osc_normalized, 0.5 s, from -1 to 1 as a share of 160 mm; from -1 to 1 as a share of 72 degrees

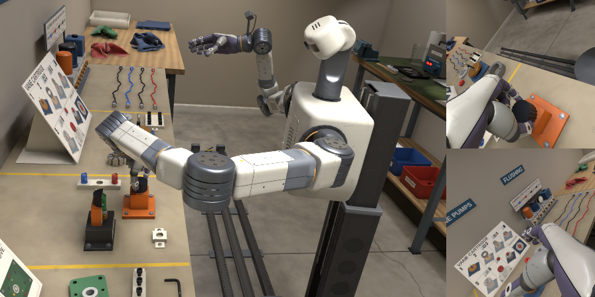R 426 -377 368, 80 49 -35, 54 -84 5, 96, tips 15 -12 123, 21 106 124, 4 106 125, -13 107 122, -28 104 102. L 538 102 90, 0 0 -100, 33 94 0, 23, tips 16 -20 124, 14 -72 125, 7 -45 63, -10 -42 56, -22 -42 51. Base. Camera 362 1142 724, -4 -90 -44, -99 -1 11

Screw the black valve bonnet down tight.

[0.000, 0.000, 0.000, 0.000, 0.000, 0.000, -1.00, 0.000, 0.000, 0.000, 0.000, 0.000, 0.000, 0.000, 0.000, 0.000, 0.000, 0.000, 0.000, 0.000, 0.000, 0.000, -0.001, 0.001, 0.001, 0.002, -0.001, -0.788, 0.83, -0.003, 0.033, 0.009, 0.000, -0.029, 0.008, 0.000, 0.000, 0.000, 0.000, 0.000, 0.000, 0.000, 0.000, 0.000, 0.000, 0.000, 0.000]
